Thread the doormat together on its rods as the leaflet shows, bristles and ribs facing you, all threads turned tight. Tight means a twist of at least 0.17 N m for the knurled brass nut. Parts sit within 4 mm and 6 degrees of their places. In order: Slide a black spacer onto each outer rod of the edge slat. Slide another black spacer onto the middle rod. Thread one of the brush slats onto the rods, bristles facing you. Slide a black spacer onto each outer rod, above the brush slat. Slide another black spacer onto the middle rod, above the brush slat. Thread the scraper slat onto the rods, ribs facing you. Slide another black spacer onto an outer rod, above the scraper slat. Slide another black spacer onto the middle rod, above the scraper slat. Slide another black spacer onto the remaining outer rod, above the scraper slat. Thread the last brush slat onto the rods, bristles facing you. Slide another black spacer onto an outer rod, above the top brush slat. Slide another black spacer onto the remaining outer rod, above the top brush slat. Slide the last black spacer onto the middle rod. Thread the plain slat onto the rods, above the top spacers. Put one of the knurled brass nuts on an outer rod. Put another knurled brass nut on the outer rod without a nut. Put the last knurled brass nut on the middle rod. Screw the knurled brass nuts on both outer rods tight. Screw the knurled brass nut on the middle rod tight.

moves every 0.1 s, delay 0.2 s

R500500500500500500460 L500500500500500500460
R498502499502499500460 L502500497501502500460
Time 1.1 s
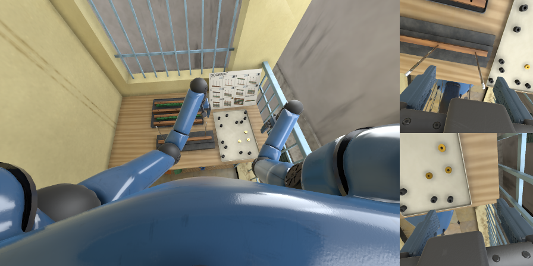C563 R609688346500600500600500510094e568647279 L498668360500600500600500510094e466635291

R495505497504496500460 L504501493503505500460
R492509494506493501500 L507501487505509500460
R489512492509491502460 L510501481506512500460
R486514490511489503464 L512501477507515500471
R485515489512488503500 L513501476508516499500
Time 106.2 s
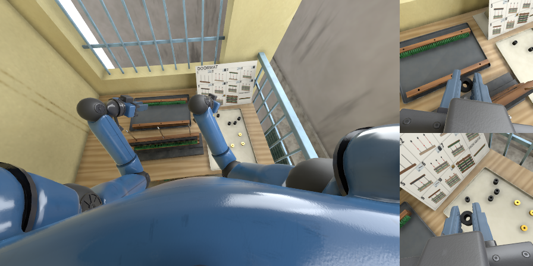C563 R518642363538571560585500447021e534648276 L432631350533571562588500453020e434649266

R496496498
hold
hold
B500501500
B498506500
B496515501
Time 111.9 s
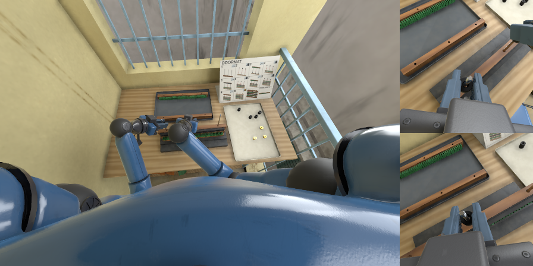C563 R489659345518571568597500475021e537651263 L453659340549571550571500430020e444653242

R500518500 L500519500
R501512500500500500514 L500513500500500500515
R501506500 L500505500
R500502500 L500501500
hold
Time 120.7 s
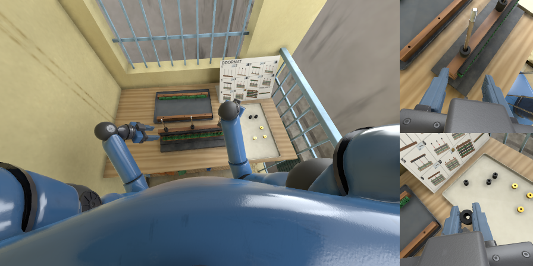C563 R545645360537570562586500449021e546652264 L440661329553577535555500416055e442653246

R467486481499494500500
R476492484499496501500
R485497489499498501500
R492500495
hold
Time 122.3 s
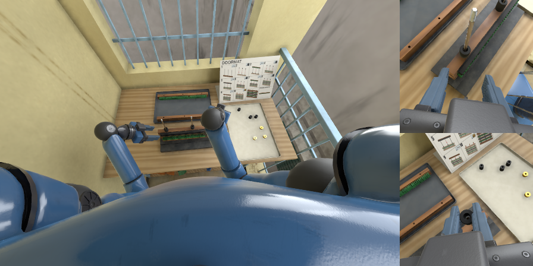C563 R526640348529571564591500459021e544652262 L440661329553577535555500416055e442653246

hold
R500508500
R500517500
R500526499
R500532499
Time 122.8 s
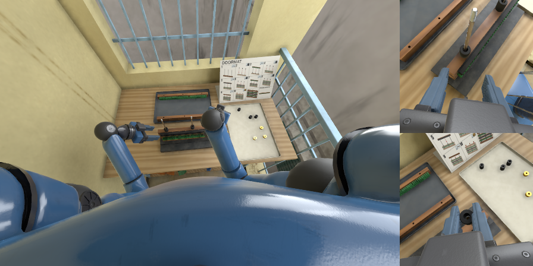C563 R526643348529571564591500459021e546652260 L440661329553577535555500416055e442653245

R500536500
R500536500
R500532499
R500527499
R500519500
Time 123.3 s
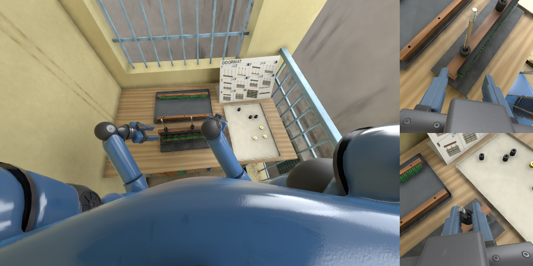C563 R526662348529571564591500459021e552653251 L440661329553577535555500416055e442653246

R500512500500500500514
R500505500
hold
hold
R500500500
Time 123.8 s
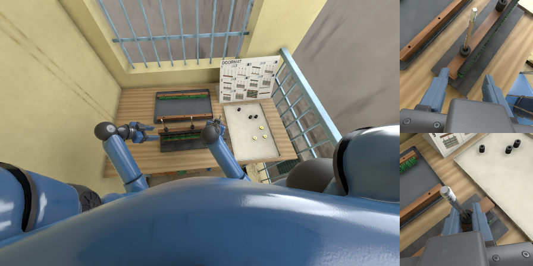C563 R526669348529571564591500459021e554653249 L440661329553577535555500416055e442653246

hold
hold
hold
R497493494
R495486486
R499485476498500501500
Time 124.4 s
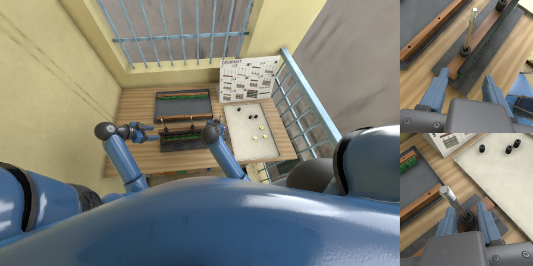C563 R526669348529571564591500459035e554653249 L440661329553577535555500416055e442653246

R507488469496500502497
R523495471494501503500
R538502478492502503500
R547505485492503503500
R549505490492503503500
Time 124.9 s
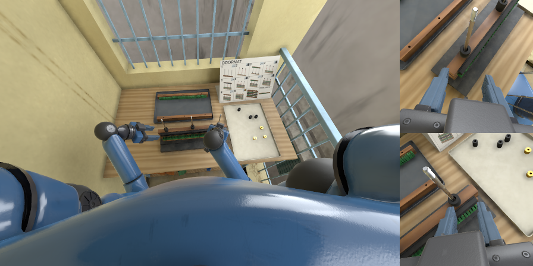C563 R532664335527576559591500458035e560652240 L440661329553577535555500416055e442653246

R548503493492503504500
R548501495493504504500
R548500496493504503500
R549500497493504503500
R549501497493504503500
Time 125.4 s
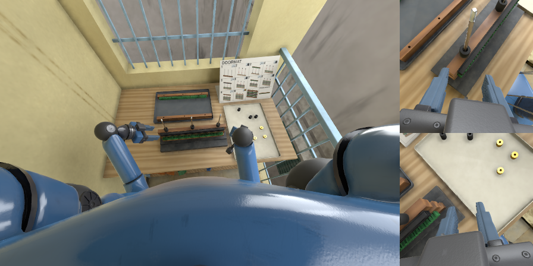C563 R556665330524585547589501454032e555650232 L440661329553577535555500416055e442653246

R549501496493503503500
R550501495493503503500
R548500494493504503500
R543500494493504503500
R536501495494503503500
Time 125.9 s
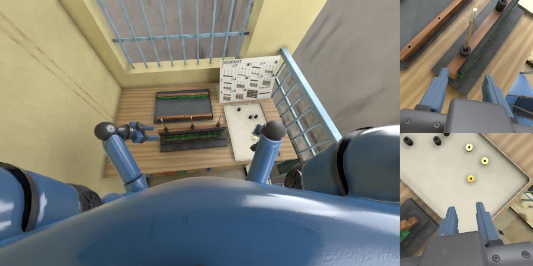C563 R585666327519592533585501448032e549652246 L440661329553577535555500416055e442653246

R526501497496502502500
R517500498
R508499499499500500500
R503499499499500500500
hold
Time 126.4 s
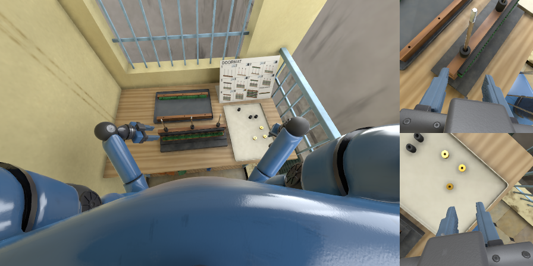C563 R600666325516595525583501445032e553653254 L440661329553577535555500416055e442653245

R500500500
hold
hold
B502501500
B507504500
B515509500
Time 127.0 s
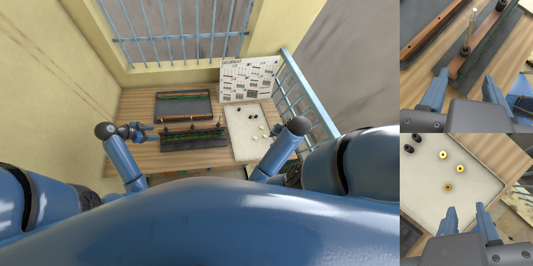C563 R600666325516596525583500445032e553653255 L440661329553577535555500416055e442653246

B523513501
B529516501
B533519500
B536521500
B537520501
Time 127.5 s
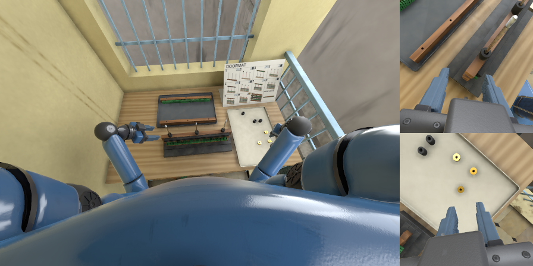C563 R600666325516596525583500445032e553653255 L440661329553577535555500416055e442653245

B535519501
B532518500
B528516500
B522513500
B515508500
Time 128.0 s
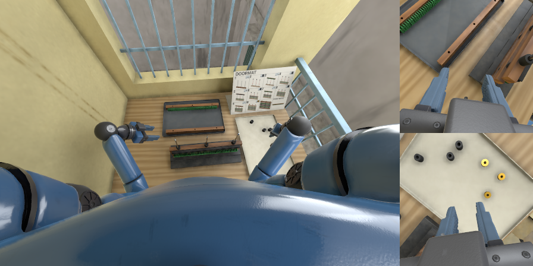C564 R600666325516596524583500445032e553653254 L440662329553577535555500416055e442653245

B507504500
hold
hold
hold
hold
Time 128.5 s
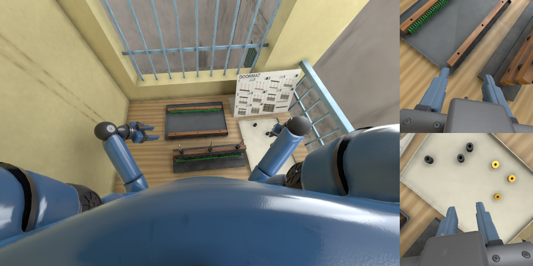C564 R600666325516596525583500445032e553653255 L440662329553577535555500416055e442653245

hold
hold
R500500500
hold
hold
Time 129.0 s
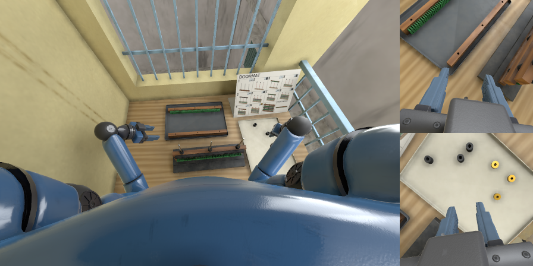C564 R600666325516596525583500445032e553653254 L440662329553577535555500416055e442653245

hold
R500502500 L500503500
R500508500e500508500 L500508500e500508500
R500515500e500517501 L500515500e499517501
R500520500e500521500 L500520500e500521501
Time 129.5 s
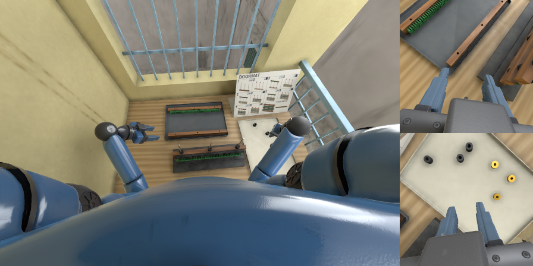C563 R601667325516596525583500445032e553653254 L440662329553577535555500416055e442653245

R500524500e499520498 L500524500e501520498
R500525500e498520497 L500524500e501520498
R500522500e499520499 L500522500e500520499
R500519500e500520500 L500520500e500520500
R500519500e500520500 L500519500e500520500
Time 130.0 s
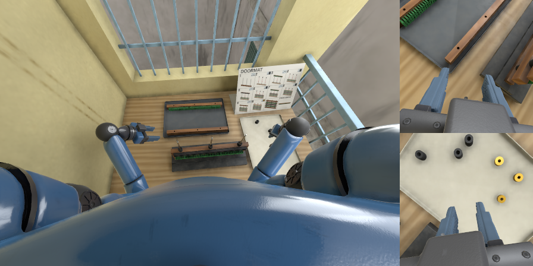C563 R600668325516596525583500445032e552653254 L440663329553577535555500416055e442653245

R500519500e500520500 L500519500e500520500
R500519500e500520500 L500519500e500520500
R500519500e500520500 L500520500e500520500
R500518500e500520501 L500519500e500520501
R500518500e500520501 L500518500e500520501
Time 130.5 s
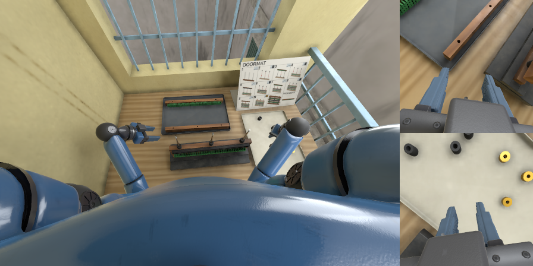C563 R600668325516596525583500445032e552653254 L440663329553577535555500416055e442653245

R500520500e500520500 L500519500e500520500
R500518500e501520501 L500518500e500520501
R500512500e502519503 L500512499e499519503
hold
L500501500
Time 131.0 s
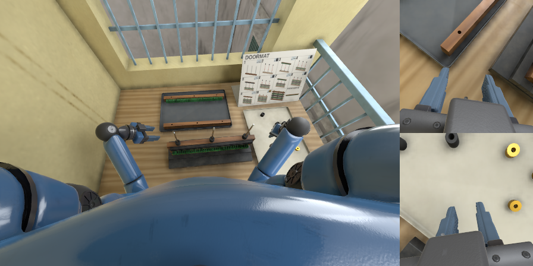C563 R600666325516595525583500445032e553653255 L440662329553577535555500416055e442653245

hold
hold
hold
L504500508500502501500
L509499518499504501500
